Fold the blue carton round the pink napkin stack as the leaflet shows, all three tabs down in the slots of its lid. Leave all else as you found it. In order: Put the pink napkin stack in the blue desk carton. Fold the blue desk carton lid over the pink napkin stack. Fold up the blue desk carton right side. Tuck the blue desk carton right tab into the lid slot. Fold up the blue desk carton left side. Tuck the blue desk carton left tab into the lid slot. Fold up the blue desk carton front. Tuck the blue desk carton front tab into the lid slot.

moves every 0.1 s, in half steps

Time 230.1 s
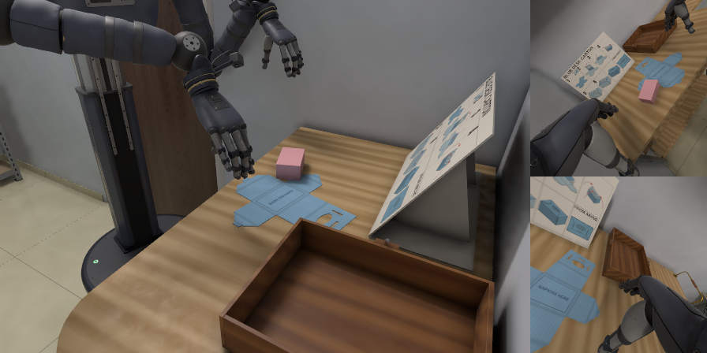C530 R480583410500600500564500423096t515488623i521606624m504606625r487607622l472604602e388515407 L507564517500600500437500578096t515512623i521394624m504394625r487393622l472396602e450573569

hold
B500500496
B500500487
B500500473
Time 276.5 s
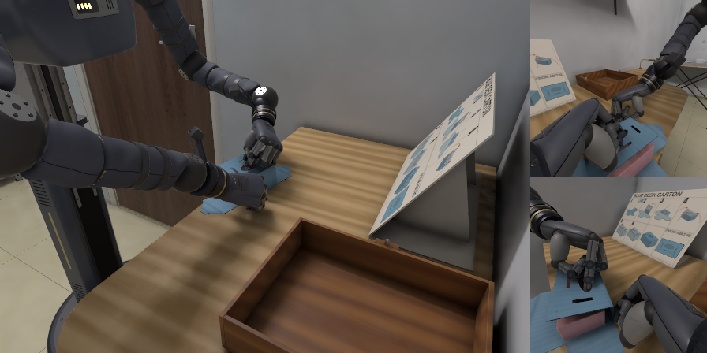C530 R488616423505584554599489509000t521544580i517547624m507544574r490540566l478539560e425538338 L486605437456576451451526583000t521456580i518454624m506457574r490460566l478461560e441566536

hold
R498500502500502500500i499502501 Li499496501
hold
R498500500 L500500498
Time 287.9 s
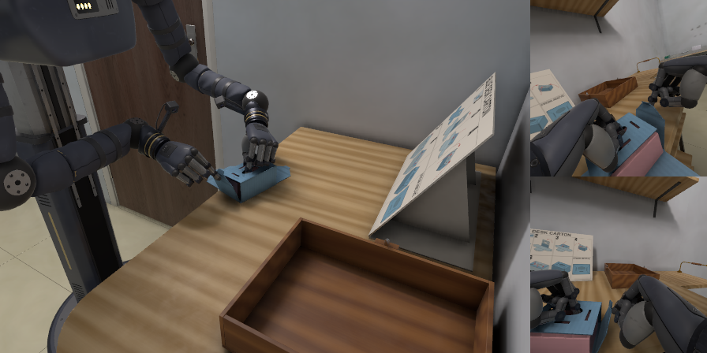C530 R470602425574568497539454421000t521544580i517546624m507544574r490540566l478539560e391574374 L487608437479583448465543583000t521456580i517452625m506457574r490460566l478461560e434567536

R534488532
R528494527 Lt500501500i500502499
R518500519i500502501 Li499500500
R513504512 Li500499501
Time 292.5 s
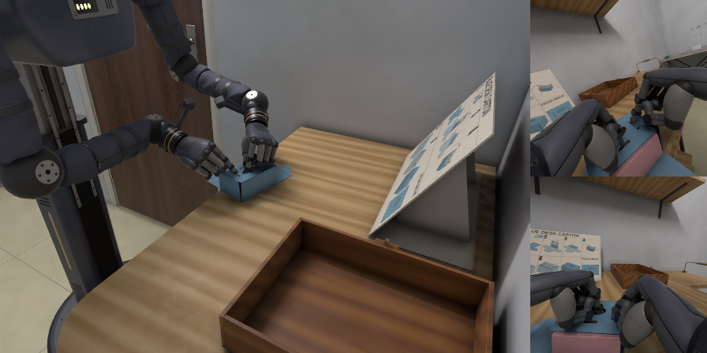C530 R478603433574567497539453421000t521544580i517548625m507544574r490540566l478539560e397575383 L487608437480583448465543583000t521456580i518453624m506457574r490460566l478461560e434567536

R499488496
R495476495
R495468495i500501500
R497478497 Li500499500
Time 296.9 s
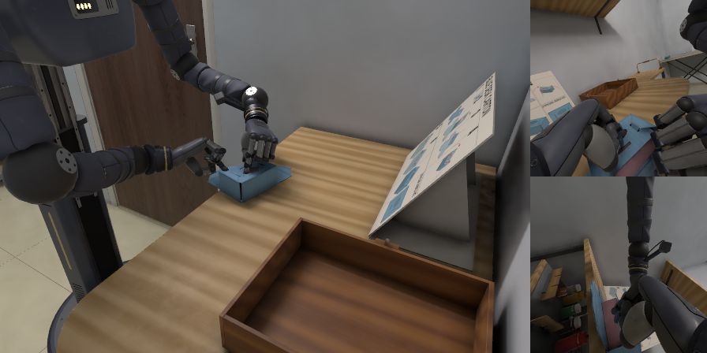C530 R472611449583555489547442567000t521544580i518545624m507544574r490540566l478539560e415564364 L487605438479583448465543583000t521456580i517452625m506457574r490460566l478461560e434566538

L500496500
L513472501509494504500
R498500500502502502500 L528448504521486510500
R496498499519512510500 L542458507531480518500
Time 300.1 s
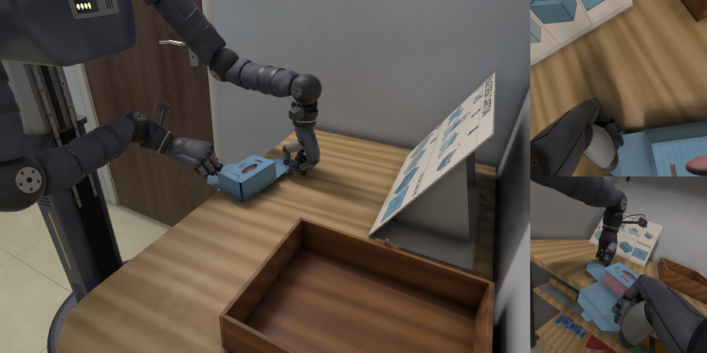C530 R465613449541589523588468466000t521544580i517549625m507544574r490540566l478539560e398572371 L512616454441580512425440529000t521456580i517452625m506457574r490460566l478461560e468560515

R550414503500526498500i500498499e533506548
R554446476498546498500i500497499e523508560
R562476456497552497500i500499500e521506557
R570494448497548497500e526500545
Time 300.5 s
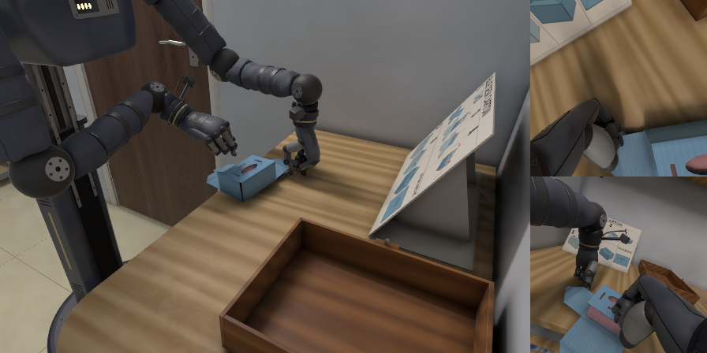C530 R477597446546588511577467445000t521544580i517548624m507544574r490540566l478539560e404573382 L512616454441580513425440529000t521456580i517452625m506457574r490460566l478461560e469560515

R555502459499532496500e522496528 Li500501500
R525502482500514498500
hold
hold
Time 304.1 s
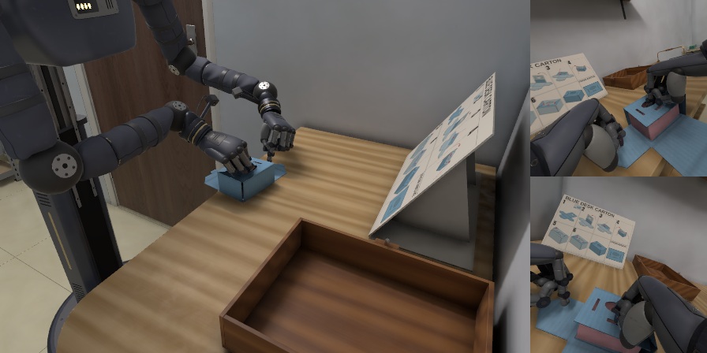C530 R488608440549587504569465436000t521544580i518546624m507544574r490540566l478539560e405573384 L501610462484584448447538576000t521456580i517453624m506457574r490460566l478461560e430564543

R500492500 L502534510496508474500
R498490500i500501500e507498496 L500528502499504484500
R496488501i500501500 L498520500501502494500
R498492500500494500500 L497510503500504492500
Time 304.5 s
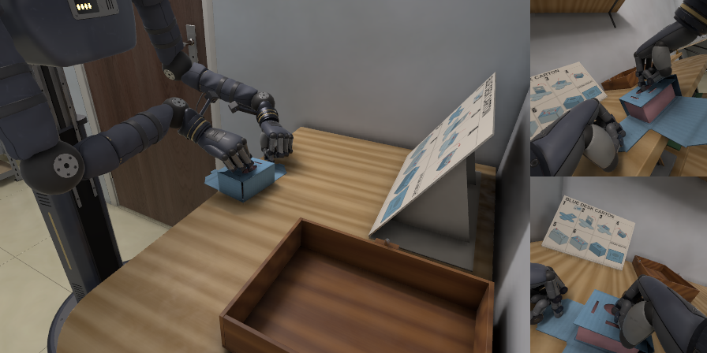C530 R488605440549587505569465436000t521544580i518546624m507544574r490540566l478539560e406573383 L501617464496584446459547578000t521456580i517453624m506457574r490460566l478461560e428566540

R500498500500488500500i500502501 L489504506499506486500
R502498500500480500500 L480504511497508478500
R504498499500474500500i500499500 L474502512498510470500
R503500497500472500500i500499500 L470502513496512464500
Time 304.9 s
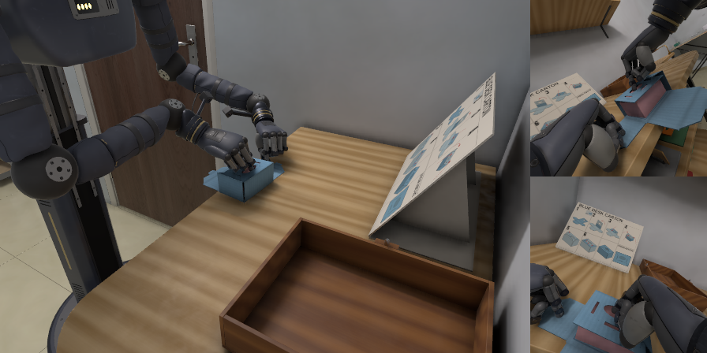C530 R488605440547587511577465447000t521544580i518548625m507544574r490540566l478539560e406572377 L498617466507583445472555579000t521456580i517450625m506457574r490460566l478461560e422567539

R502500498500470500500 L468502511496512462500
R502500500502470500500i500501500e509482449 L467502509496512464500i500503499
R502500500502474500500 L471504506497512468500
R502500498500480500500 L479504505497508476500i500503499
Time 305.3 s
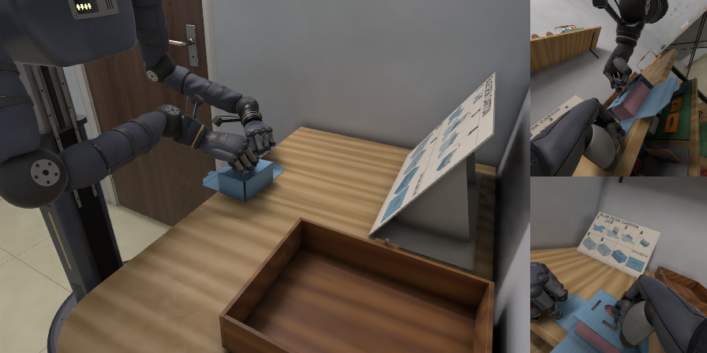C530 R488605440544587521587465465000t521544580i518546624m507544574r490540566l478539560e408568367 L493617468524577441495561579000t521456580i517451625m506457574r490460566l478461560e413567537

R502500500500486500500 L484500503499506484500
R502502500500488500500i499502501 L490490502499506484500i501504499
R500506498500488500500 L490482502498508480500
L475480508496514464500i500501500
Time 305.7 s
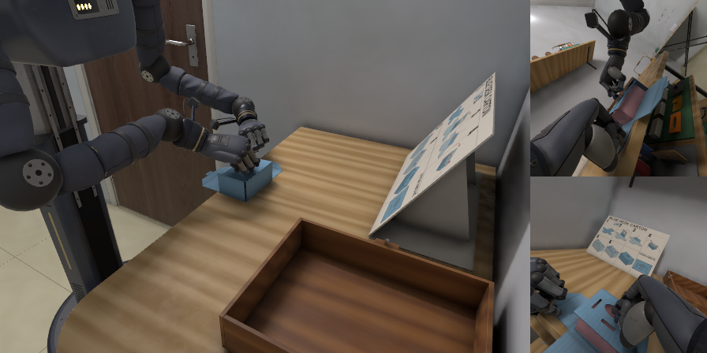C530 R488606440542587526590465474000t521544580i517547624m507544574r490540566l478539560e408566362 L490615468532572439508563578000t521456580i518454624m506457574r490460566l478461560e410567537

L462484512494516452500i499498501
L472492510495510468500
hold
Ri500501500 L500500500500502498500
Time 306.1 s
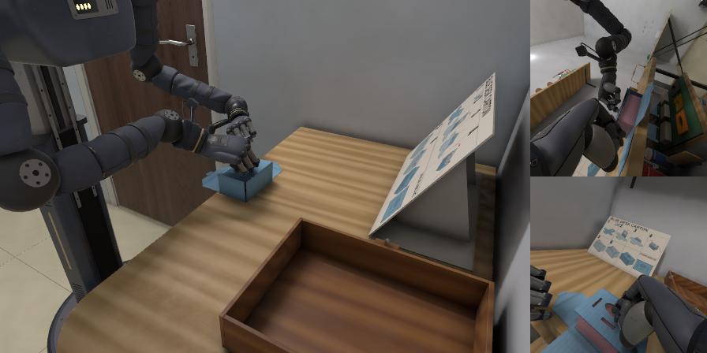C530 R488606440542587526590465475000t521544580i517548624m507544574r490540566l478539560e408566362 L485612470542562434528561575000t521456580i517453624m506457574r490460566l478461560e404567536

hold
Ri500500501
hold
hold
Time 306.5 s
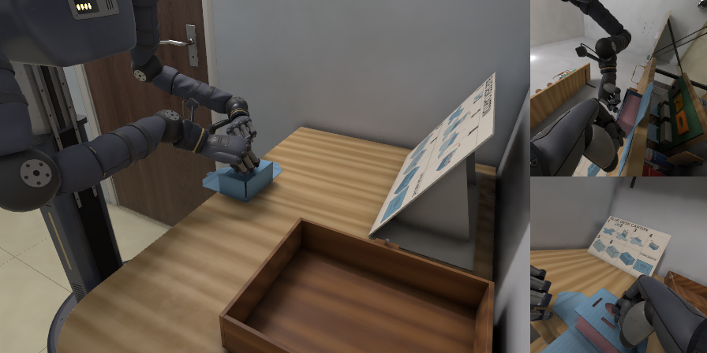C530 R488606440541587526590465474000t521544580i517548625m507544574r490540566l478539560e408566362 L485612470542562434528561574000t521456580i517453624m506457574r490460566l478461560e405567536

R498498502i500501500 L484514503501502494500
R497496505 L469528507499506486500
R497496505 L466532501496506482500
L472526492496506482500
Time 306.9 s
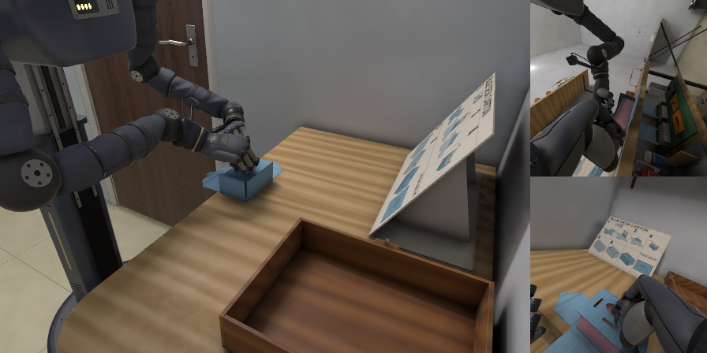C530 R488605441541587526590465474000t521544580i518546624m507544574r490540566l478539560e408566362 L480617471546557432536559573000t521456580i517453624m506457574r490460566l478461560e402567534

Ri499502501 L479516486499504488500
L484506483501504494500
L482500485499504494500
L481500490498504492500
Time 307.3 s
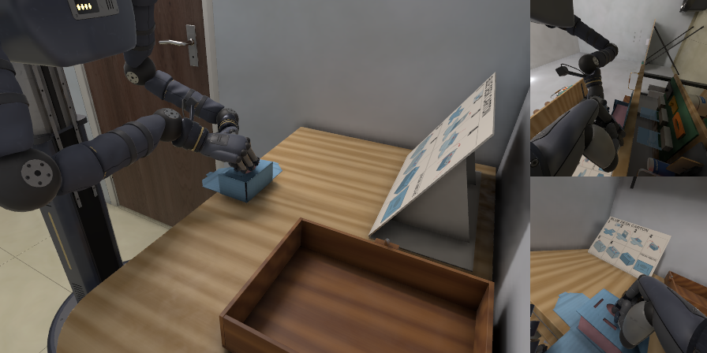C530 R488605441541587526590465474000t521544580i517548625m507544574r490540566l478539560e408566362 L476619467548553430543556571000t521456580i517453624m506457574r490460566l478461560e400567531

L482500492500504492500
L481500490500504490500
L483500489498502490500
L486502491498502492500
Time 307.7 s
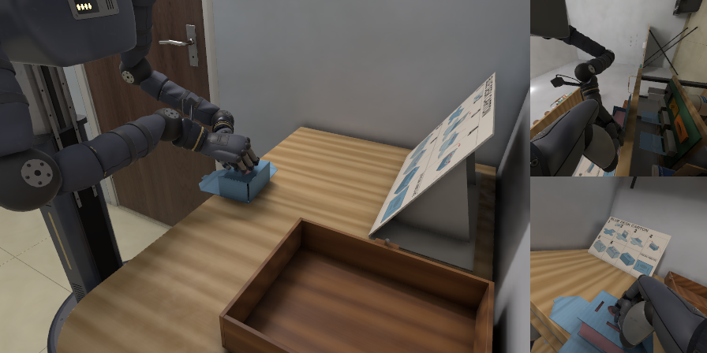C530 R488605441541587526590465474000t521544580i517548625m507544574r490540566l478539560e408566362 L472619465549549428548554570000t521456580i517453624m506457574r490460566l478461560e397567530

L489502494499502494500
L493500495499502496500
L499502504e504496509
R500500498 L507504513
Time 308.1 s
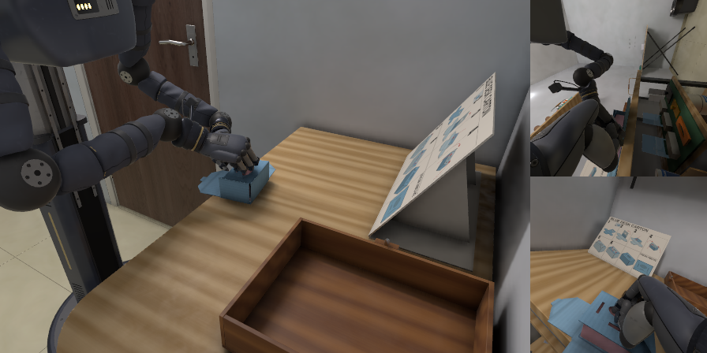C530 R488605441541587526590465474000t521544580i517548625m507544574r490540566l478539560e408566362 L470619464550547427551552569000t521456580i517453624m506457574r490460566l478461560e397567530

R497502497 L522508524
R497504495500502500500 L535510531
R499502496 L541510528
L535508519
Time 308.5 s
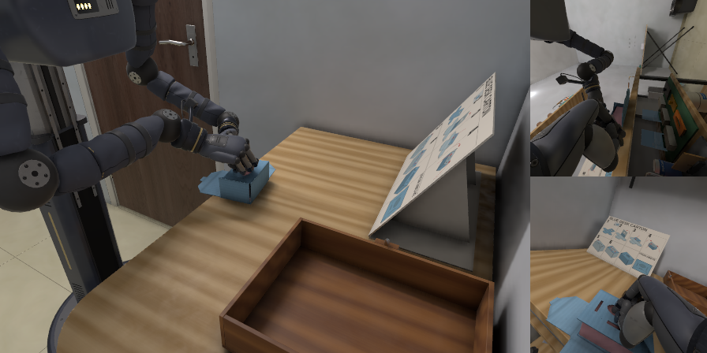C530 R488605440542587526590465474000t521544580i517548625m507544574r490540566l478539560e408566362 L477621470550547427551552568000t521456580i517453624m506457574r490460566l478461560e403568532

L521504510
L507500503
hold
hold
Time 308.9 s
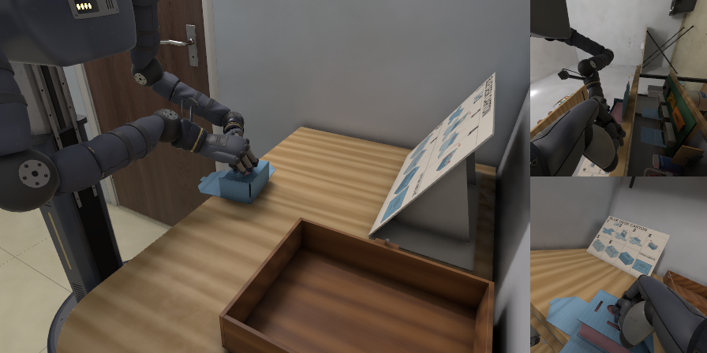C530 R488605440542587526590465474000t521544580i517548625m507544574r490540566l478539560e408566362 L480621472550547427551552568000t521456580i517453624m506457574r490460566l478461560e406569532

R495500503500504500500i500499500
R489500505500510500500
R485500507500510500500
R485500507500508500500
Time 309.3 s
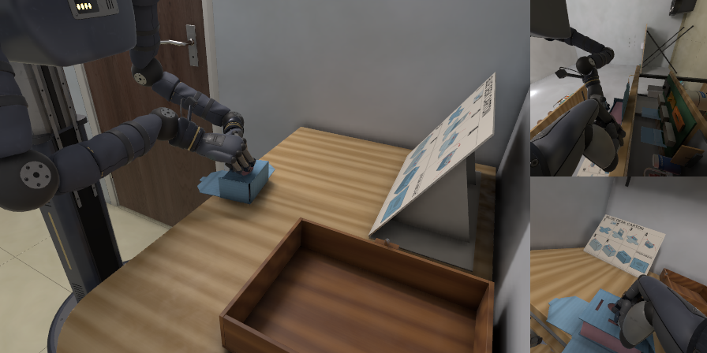C530 R486605440543587524589465470000t521544580i517547624m507544574r490540566l478539560e406568365 L480621472550547427551552569000t521456580i517453624m506457574r490460566l478461560e406568532

R487500507500508500500e497506513
R491500504500508500500
R497500497i500501500
R502500489
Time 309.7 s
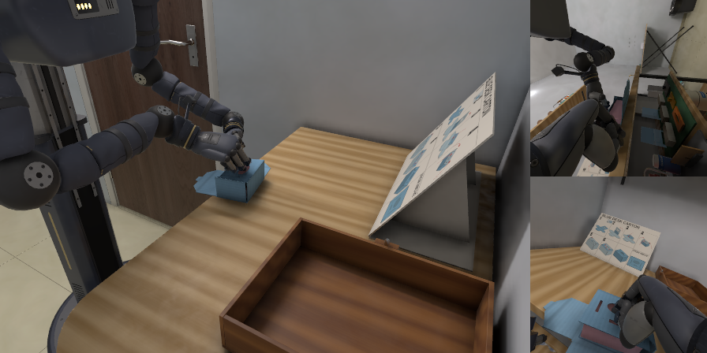C530 R484605441544587521587465465000t521544580i517547624m507544574r490540566l478539560e405569367 L480621472550547427551552569000t521456580i517453624m506457574r490460566l478461560e405568532

R504500491
hold
hold
R500500500
Ri499503501
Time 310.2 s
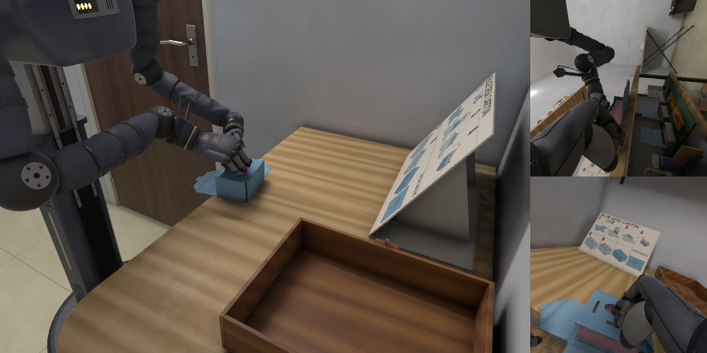C530 R484605440544587521587465465000t521544580i518546624m507544574r490540566l478539560e405569366 L480621472550547427551552569000t521456580i517453624m506457574r490460566l478461560e405568532

R500508498500498500500
R497514497500494500500i499504501 L500500500500502500500
R497516497i499504501 L504504499500508500500
R499514496i499504501 L510506498500514500500
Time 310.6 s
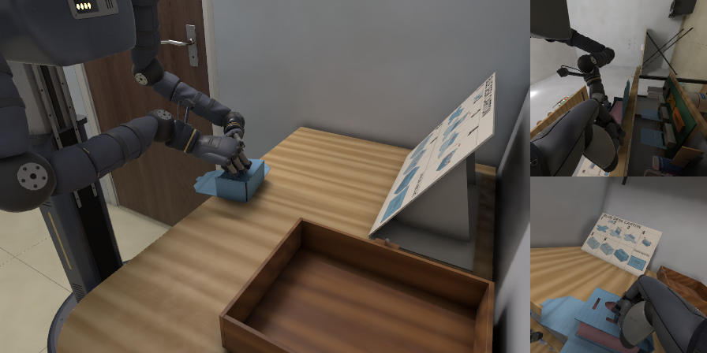C530 R484607440544587523587465467000t521544580i517547624m507544574r490540566l478539560e405568365 L480622471548547426553552567000t521456580i517453624m506457574r490460566l478461560e407569532

R502512498i499505501 L517504494500510500500
L519500494
R499508496i499505502 L515496493
L513494495
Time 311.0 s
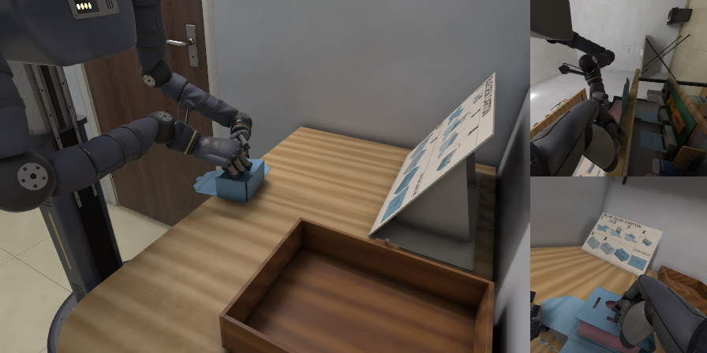C530 R484608440544587523587465467000t521544580i517547624m507544574r490540566l478539560e404568365 L483622470545547424556552565000t521456580i517453624m506457574r490460566l478461560e412570532

L509486496
L508478498500500502500
L510476498501494514500
Ri500501500 L512474497500484529500
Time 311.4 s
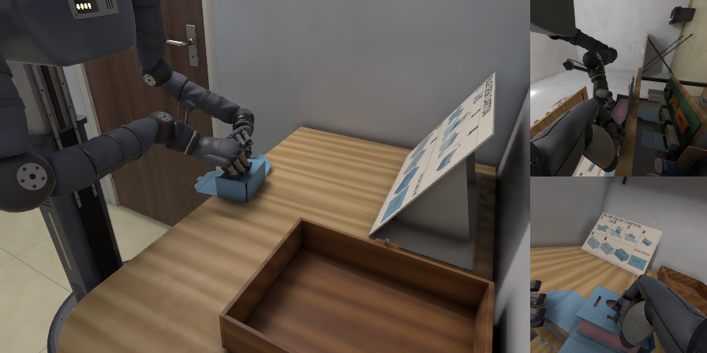C530 R484608440544587523587465467000t521544580i517551625m507544574r490540566l478539560e404568365 L485618470544549425552554566000t521456580i517454624m506457574r490460566l478461560e412569533

L505474495499476541500i500498501
Ri500499500 L500474490497470552500e459488511
L499472488497466560500i500497501
Ri500498499 L499474486498464564500i499497501
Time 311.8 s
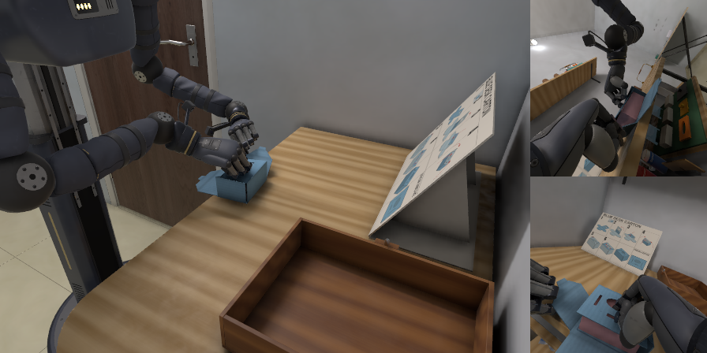C530 R484608440544587523587465467000t521544580i517551626m507544574r490540566l478539560e404568365 L485613468537564433513568572000t521456580i518453624m506457574r490460566l478461560e404567535

R500506498i500497499 L500476484498462566500
Ri500497499 L502476481498462566500
Ri501495499 L507478478498464564500
L513482477497464562500e531474557
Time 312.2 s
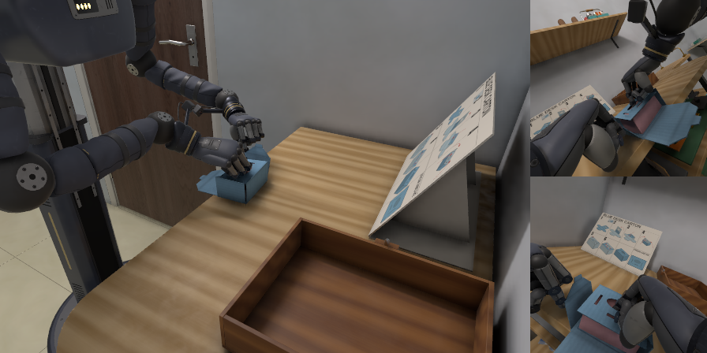C530 R484608439544587523587464467000t521544580i517550625m507544574r490540566l478539560e404568365 L485608464519578440459562567000t521456580i517451625m506457574r490460566l478461560e400563540

L512486479498468556500e551468567
Ri500497499 L511490483498474548500e550476549
L513488483497476544500e519502502
L513484483496472548500i499500500e484530454
